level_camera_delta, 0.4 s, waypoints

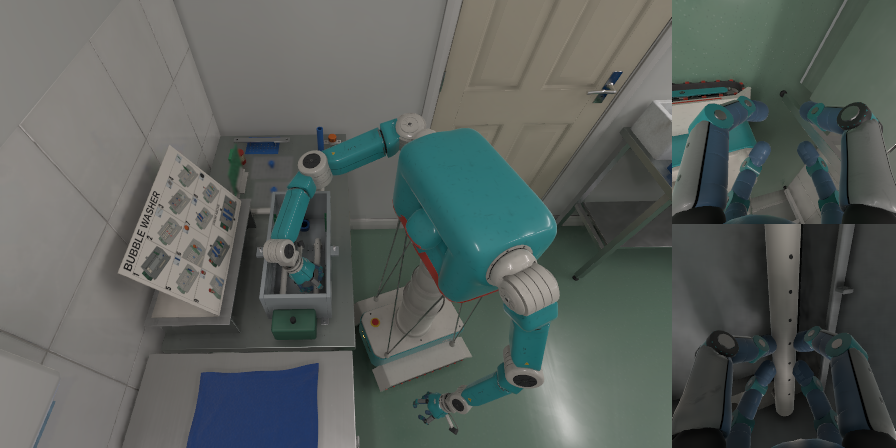R -79 1026 514, 42 91 -1, 63 -31 -71, 22, tips 0 -17 121, 18 0 123, 0 19 123, -18 0 122. L 306 1469 211, -48 88 -1, -28 -16 -95, 40, tips 0 27 123, 26 0 123, 0 -26 123, -26 0 123. Base. Camera 1883, -1 81 59, 100 1 0

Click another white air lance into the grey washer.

R500500500499500500503t500492502i505500500m500505499r495500500 L501500501500500500499t500500499i500500500m500500500r500500500 B500500500
